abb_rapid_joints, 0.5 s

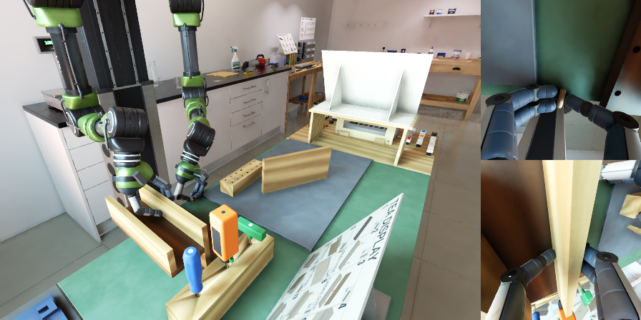R joints 7 -13 120 -18 -92 -91, 434 -245 114, 28 34 -90, 0 93 36, 12, tips 0 -15 145, 12 14 147, -12 14 147. L joints -40 -5 93 34 -65 120, 345 -73 2, 0 0 -100, -3 -100 0, 11, tips 0 15 129, 12 -14 130, -12 -14 130. Torso joints 727. Base. Camera 932 -538 534, -55 70 -46, 79 61 -1
T_ROB_R: MoveAbsJ [6.6,-12.7,120.0,-18.2,-91.7,-91.2], vmax, fine, tool0;
T_ROB_R: g_MoveTo 12.1;
T_ROB_R: Set_thumb [0.0,-15.2,144.9];
T_ROB_R: Set_index [11.5,13.7,146.6];
T_ROB_R: Set_middle [-11.5,14.4,146.7];
T_ROB_L: MoveAbsJ [-39.9,-4.9,93.4,33.6,-65.2,120.0], vmax, fine, tool0;
T_ROB_L: g_MoveTo 11.3;
T_ROB_L: Set_thumb [0.0,14.8,129.1];
T_ROB_L: Set_index [11.5,-13.7,130.3];
T_ROB_L: Set_middle [-11.5,-13.5,130.2];
Set_torso [726.7];
Set_base [0.0,0.0,0.0];

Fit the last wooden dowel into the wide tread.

T_ROB_R: MoveAbsJ [6.6,-12.7,119.9,-18.1,-91.6,-91.2], vmax, fine, tool0;
T_ROB_R: g_MoveTo 0.0;
T_ROB_R: Set_thumb [0.0,-10.3,143.5];
T_ROB_R: Set_index [11.5,8.8,144.7];
T_ROB_R: Set_middle [-11.5,9.2,144.9];
T_ROB_L: MoveAbsJ [-39.8,-5.2,95.6,33.3,-66.9,121.1], vmax, fine, tool0;
T_ROB_L: g_MoveTo 11.9;
T_ROB_L: Set_thumb [0.0,14.2,129.0];
T_ROB_L: Set_index [11.5,-14.3,130.5];
T_ROB_L: Set_middle [-11.5,-14.5,130.2];
